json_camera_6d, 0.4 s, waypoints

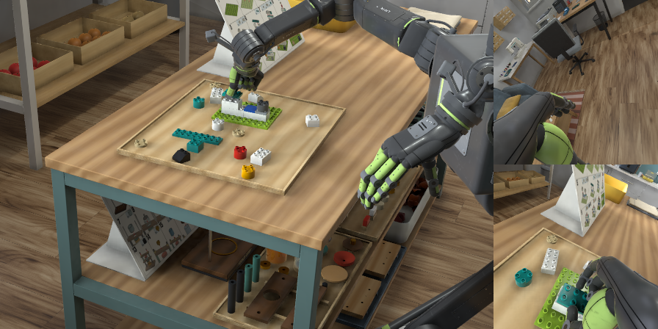R -38 -185 2067, -32 79 53, 34 -42 84, 16, tips 17 25 107, 18 67 108, 6 45 63, -10 43 56, -22 41 51. L 242 44 1215, -5 87 49, 98 -5 19, 96, tips 15 12 123, 21 -106 124, 4 -106 125, -13 -107 122, -28 -104 102. Base. Camera 912, 4 -87 -49
{"right": {"position": [-0.038, -0.185, 2.067], "rotation": [-0.883, -0.450, 0.132, 0.341, -0.422, 0.840], "gripper": 0.016, "thumb": [0.017, 0.025, 0.107], "index": [0.018, 0.067, 0.108], "middle": [0.006, 0.045, 0.063], "ring": [-0.010, 0.043, 0.056], "little": [-0.022, 0.041, 0.051]}, "left": {"position": [0.242, 0.044, 1.215], "rotation": [-0.190, -0.487, 0.852, 0.981, -0.054, 0.188], "gripper": 0.096, "thumb": [0.015, 0.012, 0.123], "index": [0.021, -0.106, 0.124], "middle": [0.004, -0.106, 0.125], "ring": [-0.013, -0.107, 0.122], "little": [-0.028, -0.104, 0.102]}, "base": [0.000, 0.000, 0.000]}

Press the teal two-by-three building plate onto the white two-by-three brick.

{"right": {"position": [-0.037, -0.185, 2.075], "rotation": [-0.882, -0.454, 0.125, 0.338, -0.425, 0.840], "gripper": 0.001, "thumb": [0.017, 0.029, 0.105], "index": [0.018, 0.062, 0.105], "middle": [0.006, 0.045, 0.063], "ring": [-0.010, 0.043, 0.056], "little": [-0.021, 0.041, 0.052]}, "left": {"position": [0.241, 0.044, 1.215], "rotation": [-0.191, -0.487, 0.852, 0.981, -0.055, 0.188], "gripper": 0.096, "thumb": [0.015, 0.012, 0.123], "index": [0.021, -0.106, 0.124], "middle": [0.004, -0.106, 0.125], "ring": [-0.013, -0.107, 0.122], "little": [-0.028, -0.104, 0.102]}, "base": [0.000, 0.000, 0.000]}
